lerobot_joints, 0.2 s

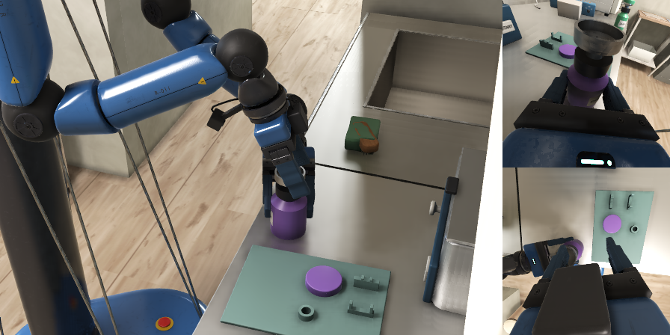R joints -14 -5 117 -2 -89 4, 470 -124 164, 39 6 -92, 17 -99 0, 73. L joints -14 5 59 84 -60 69, 446 -71 46, 19 -93 -31, -98 -20 0, 63. Torso joints 845. Base. Camera 601 -983 799, -19 79 -58, 97 23 -1
{"right_j1.pos": -14.2, "right_j2.pos": -5.2, "right_j3.pos": 117.1, "right_j4.pos": -1.9, "right_j5.pos": -88.6, "right_j6.pos": 4.0, "right_grip.pos": 78, "left_j1.pos": -13.7, "left_j2.pos": 4.5, "left_j3.pos": 58.7, "left_j4.pos": 83.9, "left_j5.pos": -59.9, "left_j6.pos": 69.0, "left_grip.pos": 67, "t1.pos": 845.0, "forward.pos": 0.0, "left.pos": 0.0, "turn_left.pos": 0.0}

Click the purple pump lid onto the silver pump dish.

{"right_j1.pos": -6.8, "right_j2.pos": -3.3, "right_j3.pos": 113.1, "right_j4.pos": 0.2, "right_j5.pos": -86.4, "right_j6.pos": -1.0, "right_grip.pos": 78, "left_j1.pos": -13.7, "left_j2.pos": 4.7, "left_j3.pos": 58.3, "left_j4.pos": 83.8, "left_j5.pos": -59.8, "left_j6.pos": 68.8, "left_grip.pos": 61, "t1.pos": 844.8, "forward.pos": 0.1, "left.pos": 0.0, "turn_left.pos": 0.0}
